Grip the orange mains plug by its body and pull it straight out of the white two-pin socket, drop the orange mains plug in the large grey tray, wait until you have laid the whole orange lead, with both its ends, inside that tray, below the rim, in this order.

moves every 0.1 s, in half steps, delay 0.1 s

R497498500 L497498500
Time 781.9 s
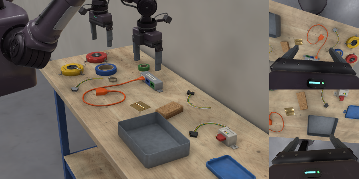C526 R507641582500600500560500420110e465551519 L461645657500600500440500580110e389570675

B503503498
B509512491
B518524483
B527534476
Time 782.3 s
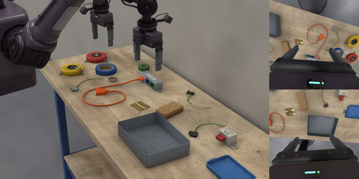C526 R507641582500600501559501419110e464551521 L462645658500600501441499581110e390570677

L495504514 B533541471
B535545469
B535544469
B532540471
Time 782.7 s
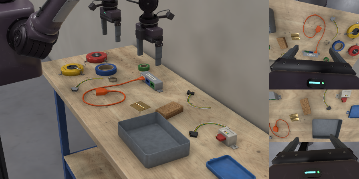C526 R510641597500600499550500414110e460551539 L472646678500600500449500586110e403570703

B526533476
B518523483
B510511491
hold
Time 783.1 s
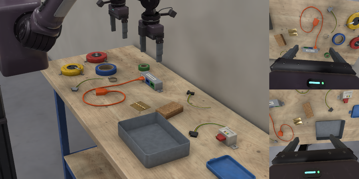C526 R511641603500600500545500411110e458551547 L479646685500600500454500589110e411570715

hold
hold
hold
hold
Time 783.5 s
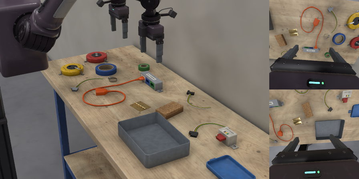C526 R511641601500600500545500411110e459551547 L479645683500600500454500589110e411570714

hold
hold
hold
hold
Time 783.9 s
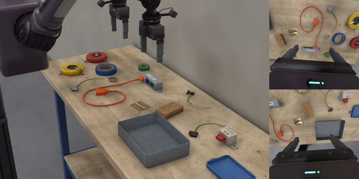C526 R512641602500600500545500411110e459551547 L479646684500600500454500589110e411570714

R496498495500500500460 L496498498500502500460
R494496475502502499460e507516475 L498504501500508500460
R492496449504502499460e503532440 L499510506500514500460e502494493
R483500423508502501500e487538418 L500512503500522500500e499486488
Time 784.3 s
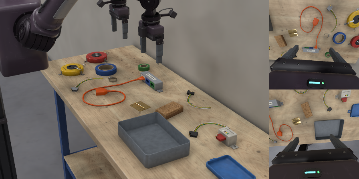C526 R511640596500600502545501411109e459554540 L479647685500600500460500591110e411569714

R469508408512500503500 L498514501500532500500e498482487
R451526414518496507474e468568392 L498520501500538500460e500486487
R436542433523488508500e469598391 L499522506500544497466e503494490
R429554471527480510500 L502526509499550498500e505502494
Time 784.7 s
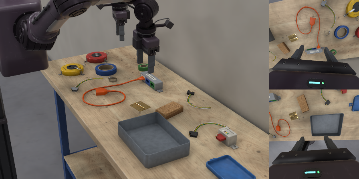C526 R502646578496599516548516414070e450570515 L479651685500600500487500599070e410566712

R424558509530472510500 L503530510500554500500
R423556544533464508500 L504532512500556500500
R422550570534458505500e503588478 L503532510500556500500
R430536577530458503500e513550498 L500526507500550500500
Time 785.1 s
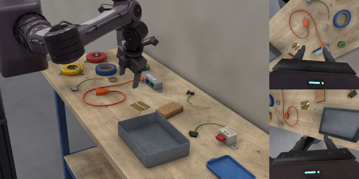C526 R488657584484592535564537432069e448591505 L481657687500600500524500597055e411567711

R438522571526460501500e526568505 L498522507499542498500e510510500
R442516570524462499500e539620519 L499520506499538498500
R436510585528456497500e546632536 L501524504500544500500
R423506604532444493500e560606558 L504528505502552499500
